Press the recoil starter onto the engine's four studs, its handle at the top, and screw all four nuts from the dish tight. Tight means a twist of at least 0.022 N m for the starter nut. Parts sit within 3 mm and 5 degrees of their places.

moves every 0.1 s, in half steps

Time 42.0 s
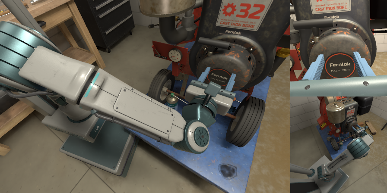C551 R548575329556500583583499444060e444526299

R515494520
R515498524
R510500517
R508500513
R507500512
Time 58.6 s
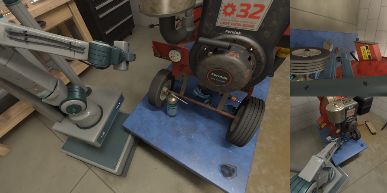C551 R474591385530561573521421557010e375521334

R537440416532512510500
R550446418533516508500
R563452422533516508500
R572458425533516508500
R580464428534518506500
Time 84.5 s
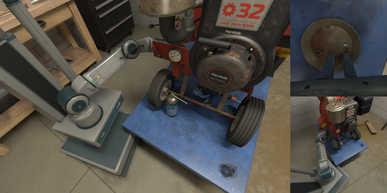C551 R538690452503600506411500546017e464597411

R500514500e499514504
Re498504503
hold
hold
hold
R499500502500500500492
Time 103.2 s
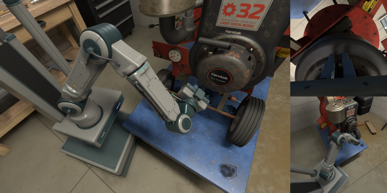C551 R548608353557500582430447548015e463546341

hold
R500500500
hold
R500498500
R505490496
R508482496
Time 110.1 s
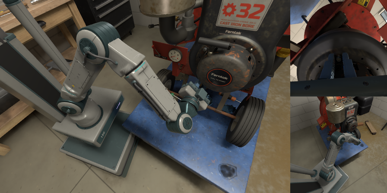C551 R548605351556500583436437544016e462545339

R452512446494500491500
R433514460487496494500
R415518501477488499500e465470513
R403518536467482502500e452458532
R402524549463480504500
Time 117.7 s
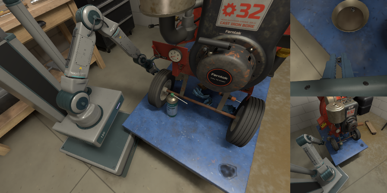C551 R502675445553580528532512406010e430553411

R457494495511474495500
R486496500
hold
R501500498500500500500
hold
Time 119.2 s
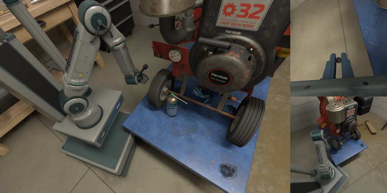C551 R474665431518562576574543448010e449542380

R452454446528476516500
R454444435530478520500
R460434427530480523500
R469428421528484523500
R478426418524488521500
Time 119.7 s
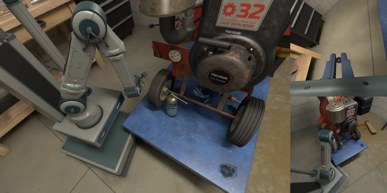C551 R463648413495541591570566474010e452538360

R489424416523492520500
R501422416522496517500
R513422417518498512500e471478454
R523424416515500510500e468480462
R533426419514502507500
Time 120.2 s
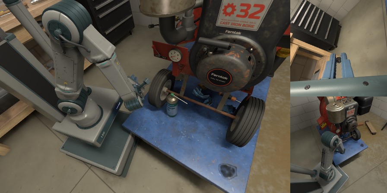C551 R466628390489525596561578487010e444531345

R541428421512504503500
R550430425510506499500
R556432427509506497500
R564434430509508494500
R570436432508510491500
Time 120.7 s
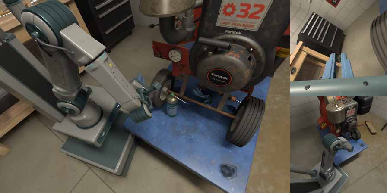C551 R479612373494517598562578490010e438529338

R574440434507512490500
R577442436505514489500
R581442441503514488500
R582444442503516485500
R586448444503516485500e518512491
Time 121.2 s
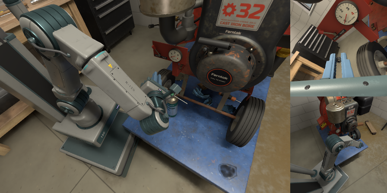C551 R502594354509513599570570484010e439530333

R588448444503518485500
R589448447501518484500
R588448444501520484500
R590450445501522484500
R590448445501524484500
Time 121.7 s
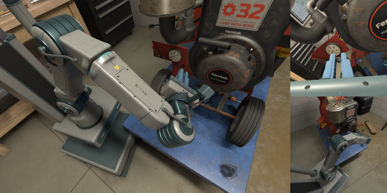C551 R525580339527510596575560473010e445534329

R590446445501524484500
R590448445503524485500
R593448444503526485500
R591446443503528485500
R591446443503528485500
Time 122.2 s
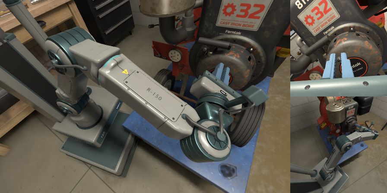C551 R549566324548504588575550457010e451540323

R588450451502526487500
R570472492503518492500
R549494535502508497500
R525504538
R510502514
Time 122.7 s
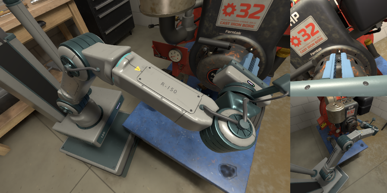C551 R563561325556500583573547450010e456544323

hold
R500502500
R501502506498500499500
R514506526496500492500
R526512547493500488500
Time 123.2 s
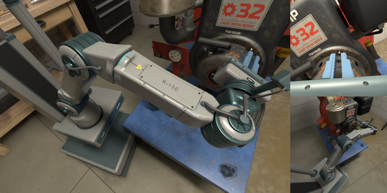C551 R565562329556500583575543449010e457544324

R529512551496500492500
R523506542
R517502526
R512500515
R505502511
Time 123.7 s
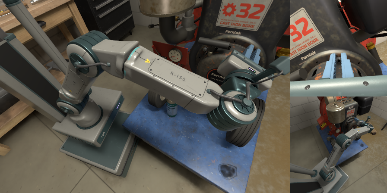C551 R569563337557500583575541448010e459545327

R506502509502500504500
R506502509516500523500
R506502509530502542500
R506502509524500533500
R505502511
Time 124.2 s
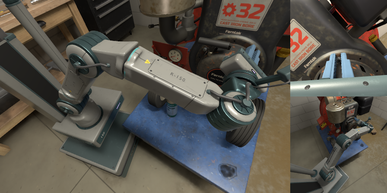C551 R570563336557499582564562456010e459545327

hold
hold
R499502504
R494502498
R495502497
R495502497499500502500
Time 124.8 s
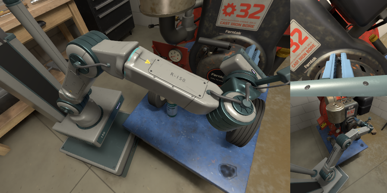C551 R570563336557499582564563456010e459545327

hold
R495502497
R495500497499498502514
R498500499499498502505
R502498501498498499500
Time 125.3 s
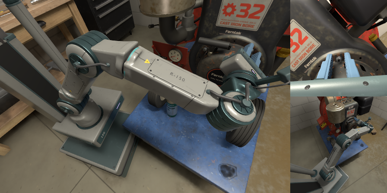C551 R570563336557500582564563456014e459545327

R506498499491498489500
R508500496486498481500
R510494492490500486500
R511486495
R502484501
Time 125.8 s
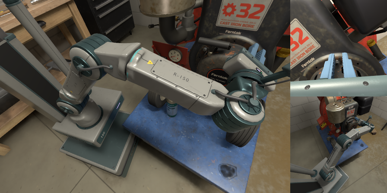C551 R572562335557500582570553452015e461547326

R486484510
R483498510
R490514508
R503520499
R510518492
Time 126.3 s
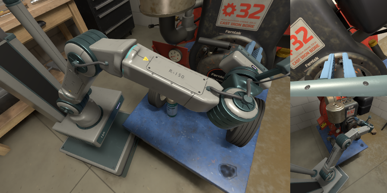C551 R570562336557500582570553452015e459545327

R514504490
R511486491
R501484498
R487484508
R484500513
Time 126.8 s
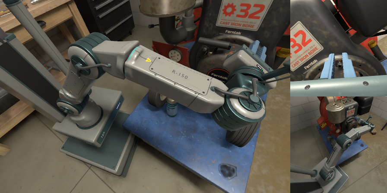C551 R570560336557500582570553452015e459545327

R489514509
R501518498
R510520492
R514510490499498502500
R511486491
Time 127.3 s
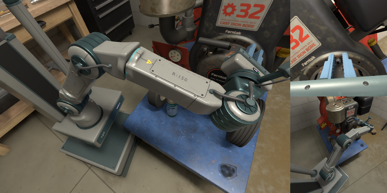C551 R571562336556500583570553452015e460546326

R501484498
R487484508
R484498513e489484517
R490514508
R503518499
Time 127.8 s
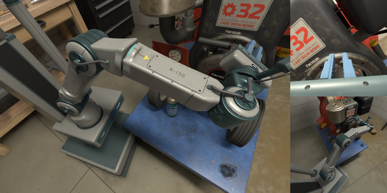C551 R569561337557500582570553452015e459544328

R512520493
R514508490
R510486492
R501484498
R487484508
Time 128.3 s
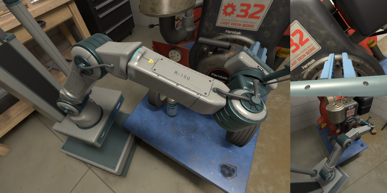C551 R572561336556500583570553452015e461546327

R483498510
R490512508
R503520499
R512520493
R514508490
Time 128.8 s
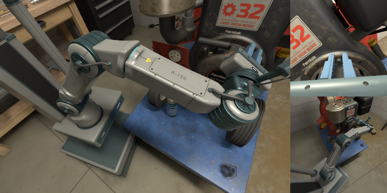C551 R571563336556500583570553452016e460546327

R511486491
R501484498
R487484508
R485498512
R490514508
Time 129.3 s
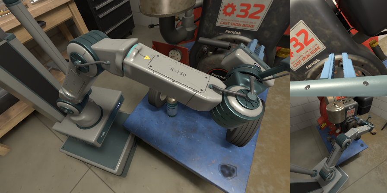C551 R570560337557500583570553452015e459545328

R502518501
R511518495
R513506492
R510486492
R501484498
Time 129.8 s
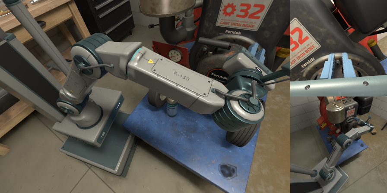C551 R572562336556500583570553452015e461547327

R488484507
R488490507
hold
hold
hold
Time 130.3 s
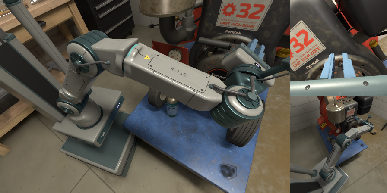C551 R570560337556500583570553452015e459545328

R495508504
R494516506
R502518501
R512518493
R514506490
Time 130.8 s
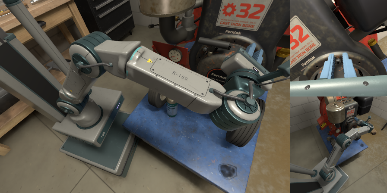C551 R571563336556500583570553452015e460546327

R511488491
R500484500
R487484508
R483498510
R490514508
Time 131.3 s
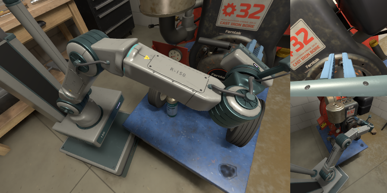C551 R570561337557500582570553452015e459545328

R503518499
R512518493
R513506492
R510488492
R501484498
